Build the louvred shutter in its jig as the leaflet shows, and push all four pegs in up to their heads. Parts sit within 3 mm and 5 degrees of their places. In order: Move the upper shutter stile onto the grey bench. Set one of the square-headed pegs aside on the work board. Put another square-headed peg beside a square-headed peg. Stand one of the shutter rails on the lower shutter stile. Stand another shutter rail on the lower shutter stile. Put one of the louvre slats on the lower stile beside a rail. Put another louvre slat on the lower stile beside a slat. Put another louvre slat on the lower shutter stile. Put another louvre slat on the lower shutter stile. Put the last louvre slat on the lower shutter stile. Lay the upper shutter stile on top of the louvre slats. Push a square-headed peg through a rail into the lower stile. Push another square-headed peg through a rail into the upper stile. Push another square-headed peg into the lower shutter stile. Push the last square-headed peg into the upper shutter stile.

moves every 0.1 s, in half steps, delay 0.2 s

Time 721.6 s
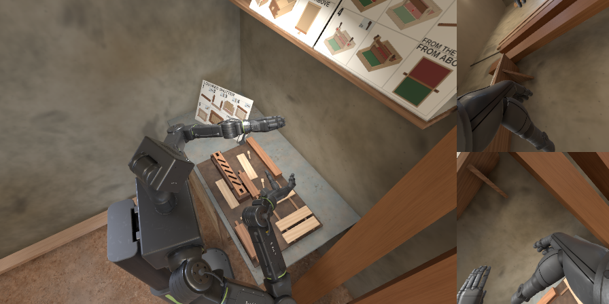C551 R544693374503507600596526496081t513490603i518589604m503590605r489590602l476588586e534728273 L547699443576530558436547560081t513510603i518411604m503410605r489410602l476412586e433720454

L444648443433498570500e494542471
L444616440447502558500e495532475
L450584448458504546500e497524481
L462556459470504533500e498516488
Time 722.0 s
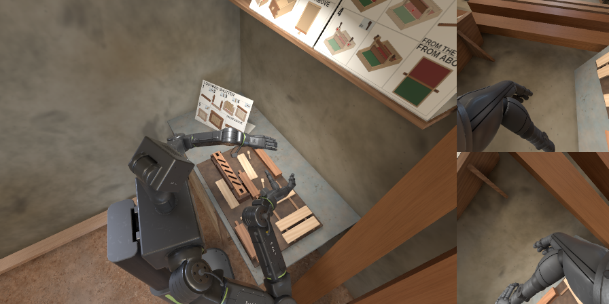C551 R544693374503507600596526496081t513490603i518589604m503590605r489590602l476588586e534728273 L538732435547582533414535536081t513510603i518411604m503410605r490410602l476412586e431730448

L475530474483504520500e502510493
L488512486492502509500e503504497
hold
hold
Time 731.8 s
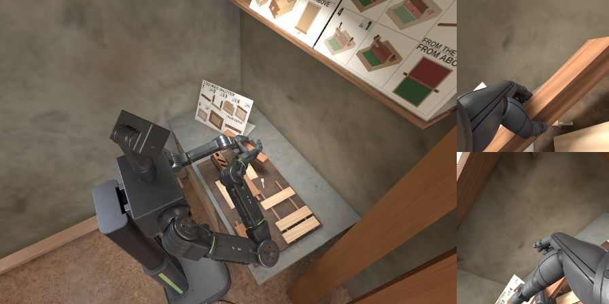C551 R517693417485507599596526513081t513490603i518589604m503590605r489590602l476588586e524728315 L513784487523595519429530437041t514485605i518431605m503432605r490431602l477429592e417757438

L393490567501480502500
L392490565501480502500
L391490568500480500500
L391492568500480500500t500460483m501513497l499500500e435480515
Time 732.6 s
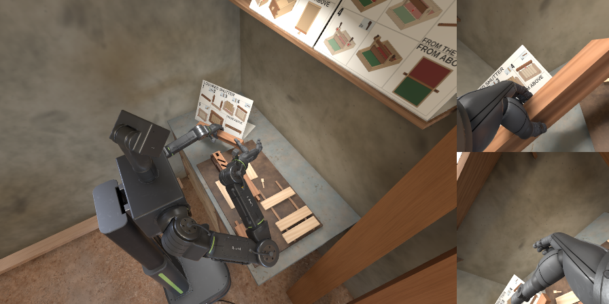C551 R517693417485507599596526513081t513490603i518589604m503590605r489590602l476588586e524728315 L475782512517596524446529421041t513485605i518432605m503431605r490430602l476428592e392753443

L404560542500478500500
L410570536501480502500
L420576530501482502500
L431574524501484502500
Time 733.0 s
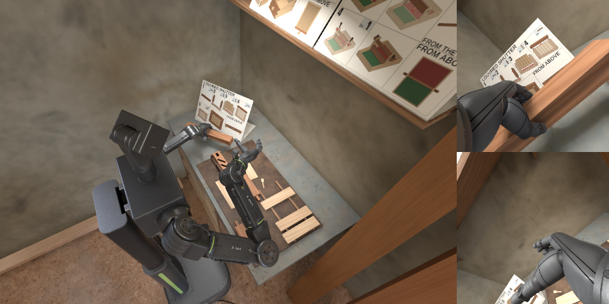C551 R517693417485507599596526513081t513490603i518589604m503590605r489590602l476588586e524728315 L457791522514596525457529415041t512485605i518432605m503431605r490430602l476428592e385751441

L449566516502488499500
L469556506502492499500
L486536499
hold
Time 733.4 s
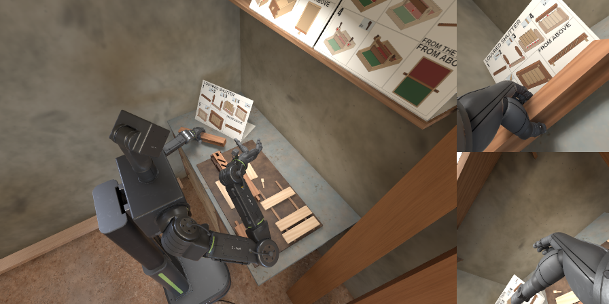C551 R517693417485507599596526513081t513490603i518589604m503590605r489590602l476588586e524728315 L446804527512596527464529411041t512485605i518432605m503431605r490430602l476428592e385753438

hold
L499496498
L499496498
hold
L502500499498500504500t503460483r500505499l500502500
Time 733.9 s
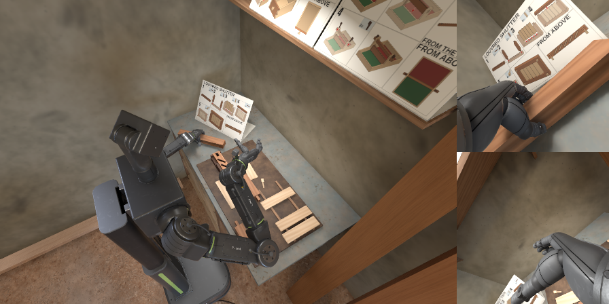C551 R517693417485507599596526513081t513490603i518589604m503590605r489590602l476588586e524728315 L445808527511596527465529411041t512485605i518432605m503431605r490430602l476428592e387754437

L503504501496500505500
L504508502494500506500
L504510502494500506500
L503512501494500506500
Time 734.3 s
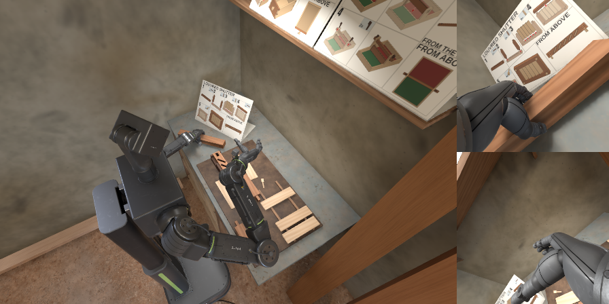C551 R517693417485507599596526513081t513490603i518589604m503590605r489590602l476588586e524728315 L445809527510596526465528411041t513485605i518432605m503431605r490430602l476428592e388754438

L503512501
L499512498
L501510497
hold
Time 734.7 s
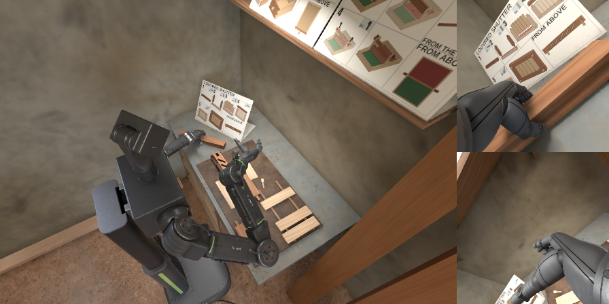C551 R517693417485507599596526513081t513490603i518589604m503590605r489590602l476588586e524728315 L445812528507597522464523410041t513485605i518432605m503431605r490430602l476428592e390753440

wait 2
L499498498t502468490i499516498m501509498r500504500l499502500
Lt500489498i500505499m500503499r500501500l500501500
Lt500501500i500499500m500499500r500499500l500499500
Lt500501500i500499500m500499500r500499500
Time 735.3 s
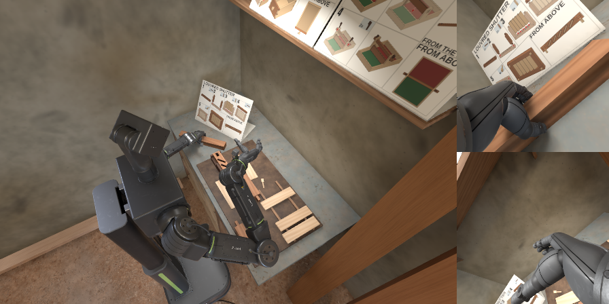C551 R517693417485507599596526513081t513490603i518589604m503590605r489590602l476588586e524728315 L446813528507597522464523410041t513486605i518432605m504431605r490430602l476428592e391754440

L498498497t500501499i500498500m500498500r500498500
Lt500501499i500498500m500498500r500497500l500497500
Lt500505499i500495500m500495500r500494500l500495499
Lt500512500i500490500m500490500r500490500l500492497
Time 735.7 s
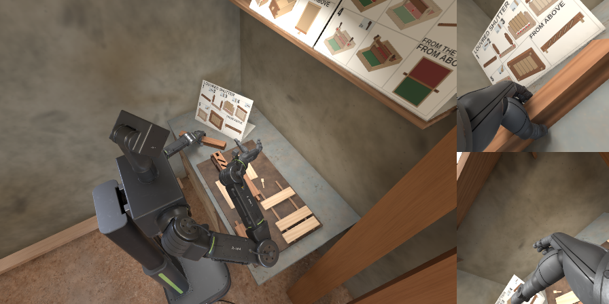C551 R517693417485507599596526513081t513490603i518589604m503590605r489590602l476588586e524728316 L446813528507597522464523410046t513488605i518430605m503429605r490429602l476427592e391754440

Lt500510500i500492500m500492500l500494497
Lt500505500i500497500m500497500r500497500l500496498
L499494498i500502500m500502500r500502500l500498499
L498474497t500499500i500504500m500504500r500504500l500499500
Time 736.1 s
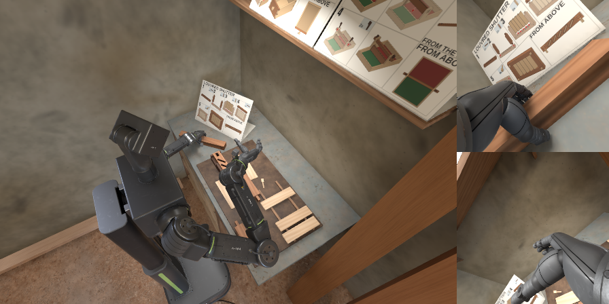C551 R517693417485507599596526513081t513490603i518589604m503590605r489590602l476588586e524728316 L445813528507597522464523410065t513498604i518420605m503421605r490419602l477421590e391754440

L495452496r500504500l500501500
L492436493
L492434493
L494452494e475486508
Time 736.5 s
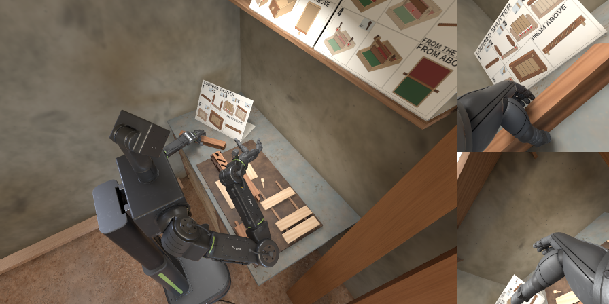C551 R517693417485507599596526513081t513490603i518589604m503590605r489590602l476588586e524728316 L445810528507597523464523410062t513498604i518424605m503423605r490422602l477421590e389753440

L498474497
L499492498498500501500
hold
hold
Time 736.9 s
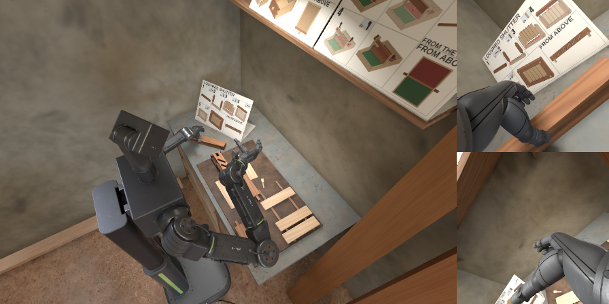C551 R517693417485507599596526513081t513490603i518589604m503590605r489590602l476588586e524728315 L444801527507597523464523410061t513498604i518424605m503424605r490423602l477422590e384751441

Ll500503501
Lt500501500i499498500m500505499r500501500
Lt500505500i498494500m500519492r500514497l501507502
Lt500509500i496490499m501535475r501536482l503525499
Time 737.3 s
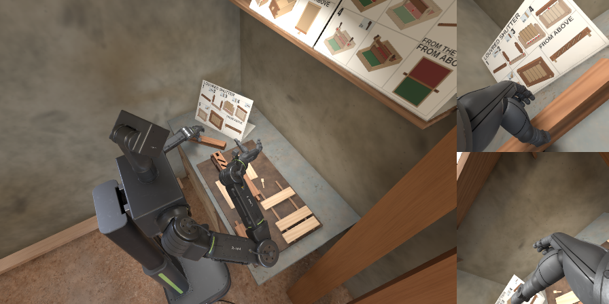C551 R517693417485507599596526513081t513490603i518589604m503590605r489590602l476588586e524728315 L444801527506597522464523409061t513498604i518424605m503424605r490423602l477424591e384751441

Lt500511499i496490498m502532463r501538466l505542481
Lr501525459l504535463
Lm501505485r500508473l501516464
Lm500502494r501502491l499500480
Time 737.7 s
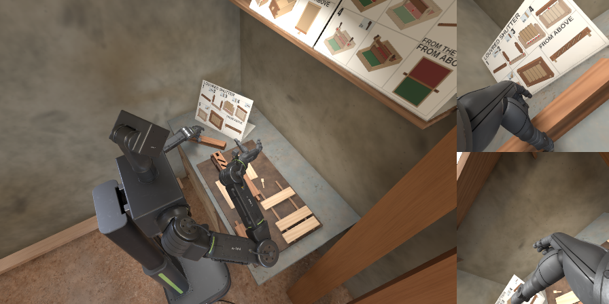C551 R517693417485507599596526513081t513490603i518589604m503590605r489590602l476588586e524728315 L444801527506597522464523409058t513508604i514413604m505462574r491463576l482461581e384751441

Lm500500496r501500498l500499494
Lr501500498l501500498
L501498497t500495501i500505501l501500497
L521496492501508502500t500488501i500514502r500500498
L549494485498518504500t500484501i500518502
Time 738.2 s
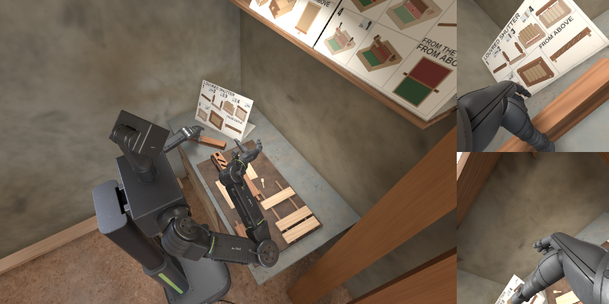C551 R517693417485507599596526513081t513490603i518589604m503590605r489590602l476588586e524728315 L444801527506597522464523409060t513510603i513411604m505464563r492466557l482468552e384751441

L579492477496528505500t500487500i500515500
L599492472494536506500t500488500i500511500
L612490469492540507500t500486500i500511500
L620488467491544505500t500487500i500507500
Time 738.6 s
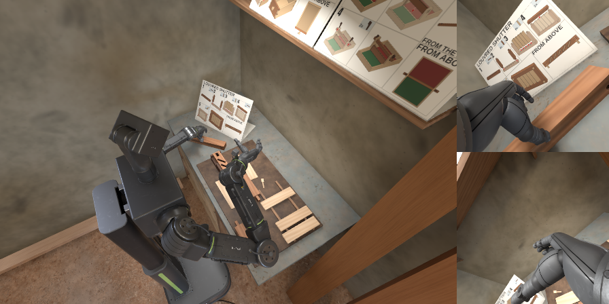C551 R517693417485507599596526513081t513490603i518589604m503590605r489590602l476588586e524728315 L452800525506598520456521413036t513495604i513429605m505463563r492466556l482468550e386750444

L622486463491544505500i500505500
L620486460491546505500t500498500i500504500
L620484456492546507500
L618482452492546507500t501488497i502514497m500500498r500500499l500499499
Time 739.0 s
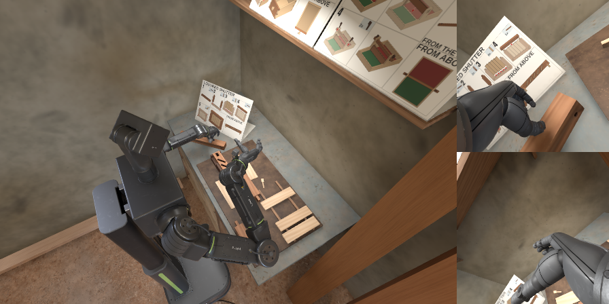C551 R517693417485507599596526513081t513490603i518589604m503590605r489590602l476588586e524728316 L473799520506599514434515426017t513481604i513439605m505464563r492466555l482468550e394747453

L618478448491544505500t500499500i500501500m500500499r499500500l500499500
L616478444491544505500t500501500
L616478441491546505500m500500501r500500501l500500501
L616480441491546508500
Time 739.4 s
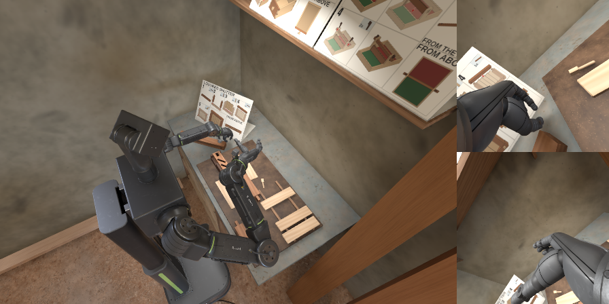C551 R517693417485507599596526513081t513490603i518589604m503590605r489590602l476588586e524728316 L494797511504600508416508447006t513474603i514449604m505463562r492466555l482467549e407744460

L609492445492542507500i499499500
L598512450494538506500
L567534463495526503500
L533550481
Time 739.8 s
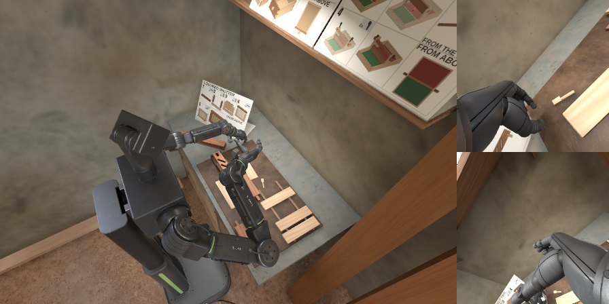C551 R517693417485507599596526513081t513490603i518589604m503590605r489590602l476588586e524728316 L514795501501600502404501472013t513479604i513443605m505463562r492466556l482467550e425741462

L508542493
L498524497
L496506498502500499500
hold
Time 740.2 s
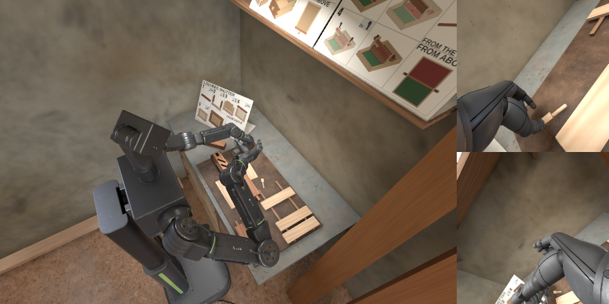C551 R517693417485507599596526513081t513490603i518589604m503590605r489590602l476588586e524728316 L523802497499600499401499483013t513479604i513443605m505463562r492466556l482467550e438739459

hold
L500516500500502500500
L500536500
L501548497
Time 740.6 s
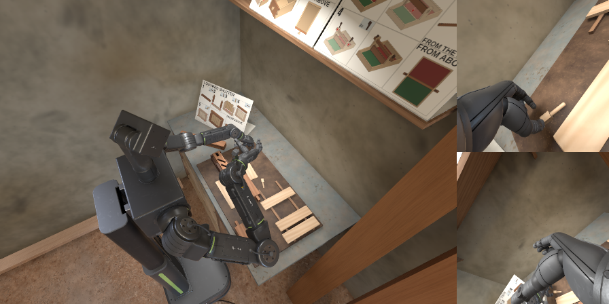C551 R517693417485507599596526513081t513490603i518589604m503590605r489590602l476588586e524728316 L523803497499600500401499483013t513479604i513443605m505463562r492466556l482467550e438739458

L501544497502502499500
L498526497
hold
L496500498500500500500
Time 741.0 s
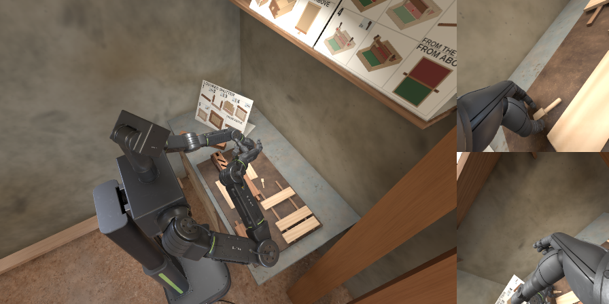C551 R517693417485507599596526513081t513490603i518589604m503590605r489590602l476588586e524728316 L523811497500600500401500484014t513479604i513443605m505463562r492466556l482467550e444738456

hold
hold
hold
Lt500498500i500503500
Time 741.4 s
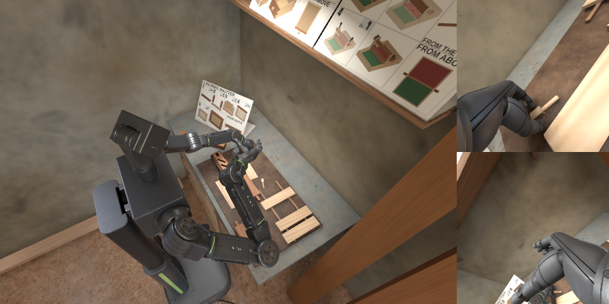C551 R517693417485507599596526513081t513490603i518589604m503590605r489590602l476588586e524728316 L523812497500600500401500485014t513479604i512442605m505463562r492466556l482467550e446737456

Lt500496500i501505500
Li501505500
Lt500497501i501506500
Lt499497501i500506500
Lt499496500i500507499
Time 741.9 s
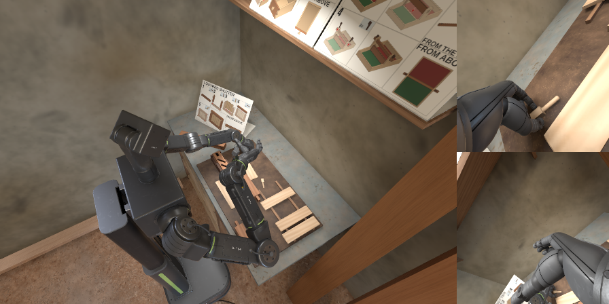C551 R517693417485507599596526513081t513490603i518589604m503590605r489590602l476588586e524728315 L524812497500600500401500485009t513476604i513445606m505463562r492466556l482467550e446737456

Lt500494499i501508499
Lt500498499i500505499
Lt501494498i501507498m500500499r500500499l500500499
Lt501489497i502512496m500500497r500500497l500500498
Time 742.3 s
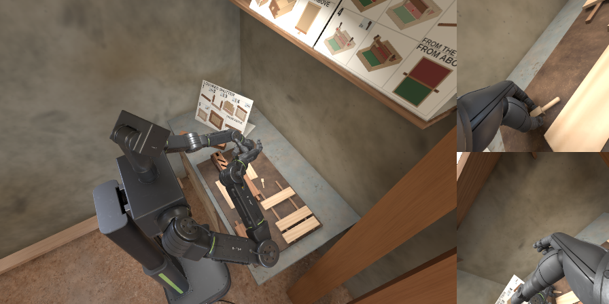C551 R517693417485507599596526513081t513490603i518589604m503590605r489590602l476588586e524728315 L524812497500600500401500485004t512473605i513449606m505463562r492466556l482467550e446737456

Lt501487496i502514495l501500498
Lm500500497r500500497l501500498
Lm500500497l501500498
Lr500500498
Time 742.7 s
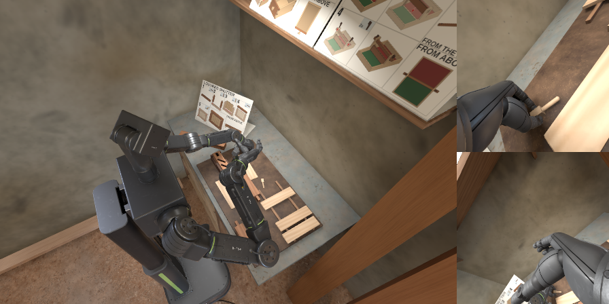C551 R517693417485507599596526513081t513490603i518589604m503590605r489590602l476588586e524728315 L524812497500600500401500485003t512472604i513450606m505463560r492466553l482467548e446737456

Lm500500497r500500498l500500498
hold
Lm500500497r500500498l500500498
hold
L496496498
L496478498m500499498r500499498l500499499
L496456498
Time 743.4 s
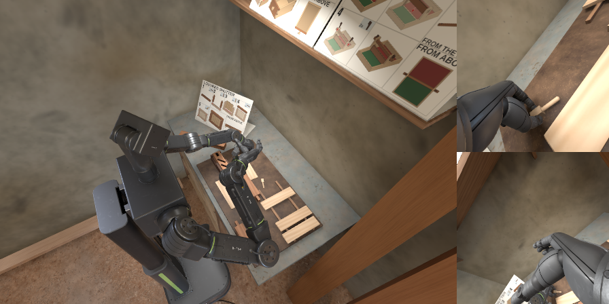C551 R517693417485507599596526513081t513490603i518589604m503590605r489590602l476588586e524728316 L524812497500600500401500485003t512472604i513450606m506463554r492467549l482467545e446737456

L493430495500498500500
L481416490500494500500
L451418480500482500500r500499499l500499499
L422428469500472500500
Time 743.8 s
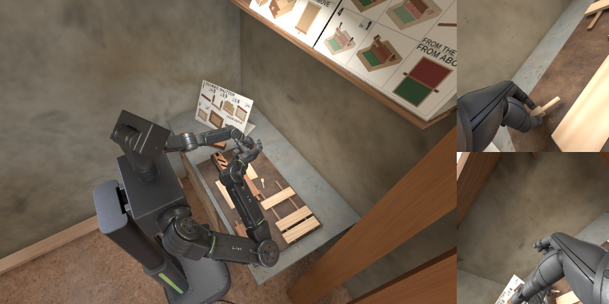C551 R517693417485507599596526513081t513490603i518589604m503590605r489590602l476588586e524728316 L523804497500600500401500484003t512472604i513450606m506462553r492466548l482466544e440739458

L397448458499464498500
L385462454499460498500
L382472453497458499500t502488496r499499500
L382476453498456501500
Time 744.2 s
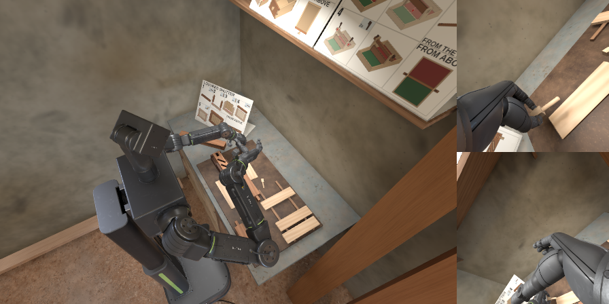C551 R517693417485507599596526513081t513490603i518589604m503590605r489590602l476588586e524728315 L509793492500600501406500467003t512472604i513450606m506462553r492465547l482465543e419743461

L382478453498456501500
L381482451499456503500
L386494448499456503500e407512436
L392510442499456503500
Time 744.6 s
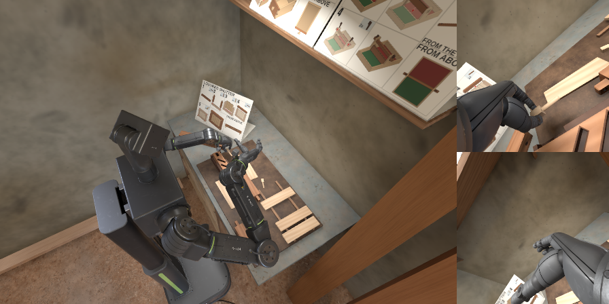C551 R517693417485507599596526513081t513490603i518589604m503590605r489590602l476588586e524728315 L488788484501600500418501443003t513472604i513450606m506462553r491464547l482465543e396745456

L404532435500454500500
L416550431501454502500
L425566428501456502500
L434574427499458503500
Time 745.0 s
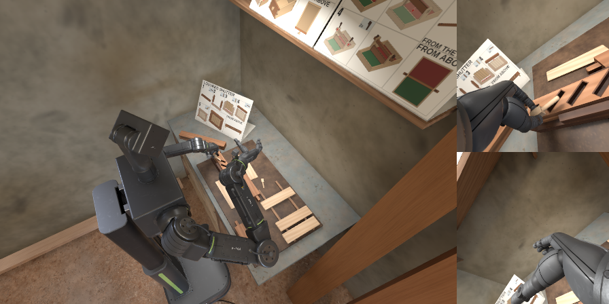C551 R517693417485507599596526513081t513490603i518589604m503590605r489590602l476588586e524728315 L469791473501600500437501423003t513472604i513450606m506462553r491464547l482465543e380748443

L446578434499464503500
L457572446501470502500
L473562465500482500500e500508449
L484552481500490500500e504506475
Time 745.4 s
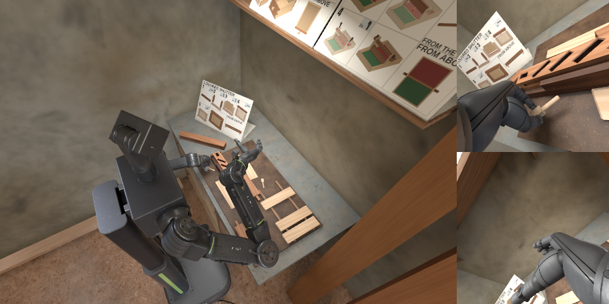C551 R517693417485507599596526513081t513490603i518589604m503590605r489590602l476588586e524728315 L458804462500600500457500410003t513472604i513450606m506462553r491464547l482465543e374752423

L493532492
L496514498
L499502498
hold
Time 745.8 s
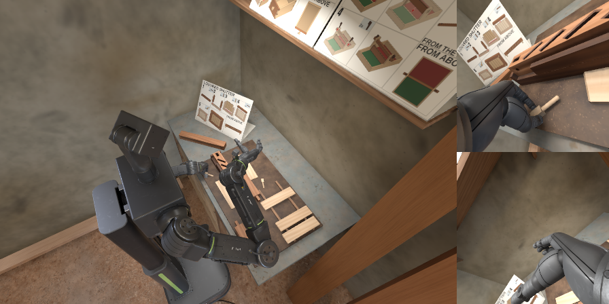C551 R517693417485507599596526513081t513490603i518589604m503590605r489590602l476588586e524728315 L455812459500600500463500407003t513472604i513450606m506462553r491464547l482465543e374753416

hold
Lt500494499i501507498
Lt500501500i500501500
Li500499500
Lt500501500i500498500
Lt500501500i499497500
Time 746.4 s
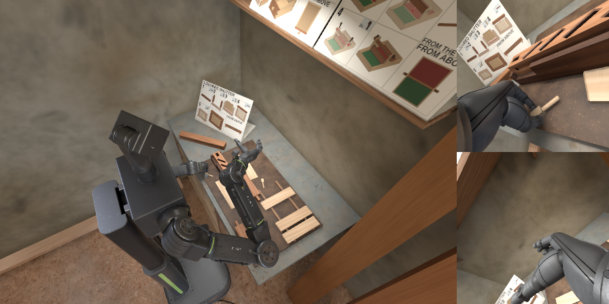C551 R517693417485507599596526513081t513490603i518589604m503590605r489590602l476588586e524728315 L455812459500600500463500407004t513473605i513450606m506462553r491464547l482465543e374753416

Lt500502500i499497500
Lt500506499i499492499m500502503r500500501l500501502
Lt500505500i500491499m500501503r500502505l501502503
Lt500503500i500495499m500501506r500501504l501502505
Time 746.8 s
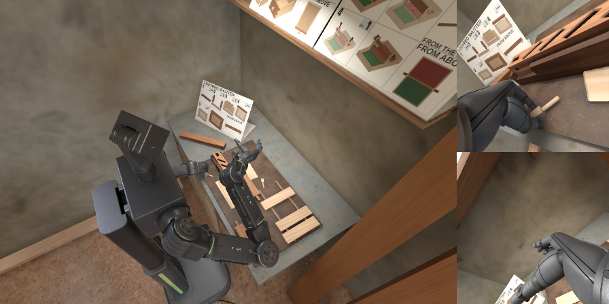C551 R517693417485507599596526513081t513490603i518589604m503590605r489590602l476588586e524728315 L455812458500600500463500407007t513475605i513448606m506462553r491464547l482465543e374753416

Li501500500m500500505l500500503
L500486500500502500500i500502500m500500505r500500502l500500503
L503460498m500500504
L518436494498510497500m500500502r500500502
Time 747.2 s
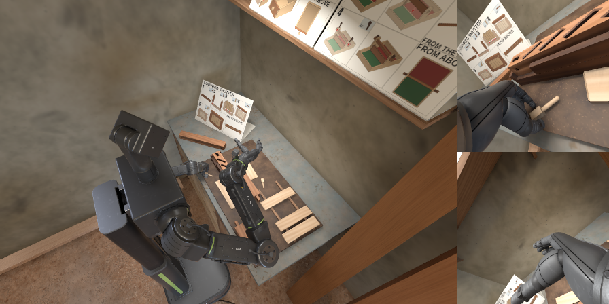C551 R517693417485507599596526513081t513490603i518589604m503590605r489590602l476588586e524728315 L455812459500600500463500407015t513480604i513441605m506464559r491465551l482467547e374753416

L541424487495520491500r500500502l500500501
L562426483492530486500
L573432478488536484500
L579440477488540484500m500500501r500500501l501500501e525498567
